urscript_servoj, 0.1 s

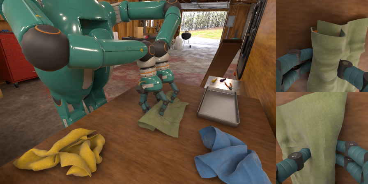R joints 72 35 -73 102 55 -84 -99, 456 -45 829, 26 0 -96, -96 -1 -26, 32, tips 0 -26 144, 12 23 146, -12 23 146. L joints 98 41 -107 106 -112 56 95, 457 84 825, 27 0 -96, 96 1 27, 22, tips 0 19 143, 12 -20 145, -12 -22 146. Torso joints 483. Base. Camera 655 -511 1138, -47 78 -41, 85 53 3
servoj([1.2584, 0.6081, -1.2684, 1.7772, 0.9651, -1.4610, -1.7294]) # right
rq_move(191) # right
set_thumb([0.000, -0.026, 0.144]) # right
set_index([0.012, 0.023, 0.146]) # right
set_middle([-0.012, 0.023, 0.146]) # right
servoj([1.7034, 0.7190, -1.8744, 1.8467, -1.9555, 0.9774, 1.6583]) # left
rq_move(210) # left
set_thumb([0.000, 0.019, 0.143]) # left
set_index([0.012, -0.020, 0.145]) # left
set_middle([-0.012, -0.022, 0.146]) # left
set_torso([0.483])
set_base([0.000, 0.000, 0.0000])

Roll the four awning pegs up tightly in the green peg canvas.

servoj([1.2403, 0.6247, -1.3083, 1.8777, 0.8187, -1.4681, -1.6294]) # right
rq_move(226) # right
set_thumb([0.000, -0.011, 0.140]) # right
set_index([0.012, 0.013, 0.143]) # right
set_middle([-0.012, 0.013, 0.143]) # right
servoj([1.6963, 0.7254, -1.8879, 1.9454, -2.1648, 1.0299, 1.8394]) # left
rq_move(243) # left
set_thumb([0.000, 0.011, 0.141]) # left
set_index([0.012, -0.011, 0.143]) # left
set_middle([-0.012, -0.011, 0.143]) # left
